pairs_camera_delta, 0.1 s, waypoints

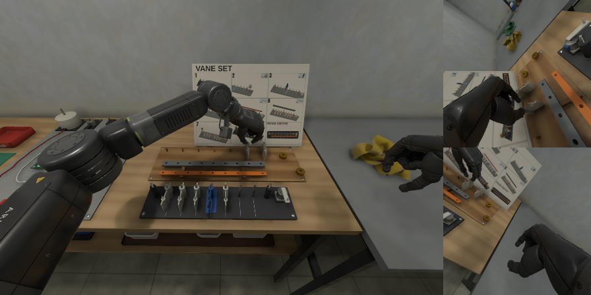R 381 63 367, 1 74 67, 1 -67 74, 21, tips 15 21 124, 15 72 125, 6 43 74, -10 40 66, -21 39 59. L 96 -23 581, 5 54 84, -99 11 -1, 4, tips 15 -33 124, 16 -61 125, 7 -43 74, -10 -41 66, -22 -39 59. Base. Head 0 32. Camera 1265, 0 -74 -67

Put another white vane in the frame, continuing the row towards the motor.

R: position x=+0 y=+0 z=+0 grip=+1 thumb thumb_x=+0 thumb_y=+0 thumb_z=+0 index index_x=+0 index_y=+0 index_z=+0 middle middle_x=+0 middle_y=+0 middle_z=+0 ring ring_x=+0 ring_y=+0 ring_z=+0 little little_x=+0 little_y=+0 little_z=+0 | L: position x=-1 y=+11 z=+8 grip=+1 thumb thumb_x=+0 thumb_y=+0 thumb_z=+0 index index_x=+0 index_y=+1 index_z=+0 middle middle_x=+0 middle_y=-1 middle_z=-1 ring ring_x=+0 ring_y=+0 ring_z=+0 little little_x=+0 little_y=+0 little_z=-1 | base forward=+0 left=+0 turn_left=+0.0 | head pan=-0.1 tilt=-0.2
